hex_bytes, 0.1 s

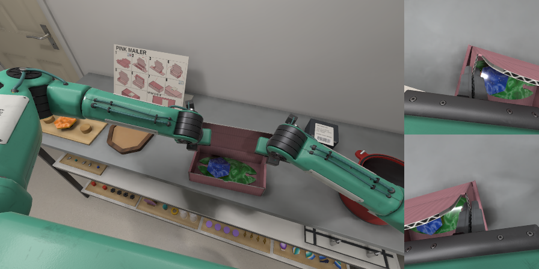R 231 557 387, 12 89 44, 95 3 -32, 2. L -19 557 442, 8 88 46, 99 -3 -13, 2. Base. Head 12 49. Camera 1522, 0 76 65, 100 0 0

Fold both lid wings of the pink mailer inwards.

77F80F815820922800FFF7837F28137E191A803FF4800800800800800
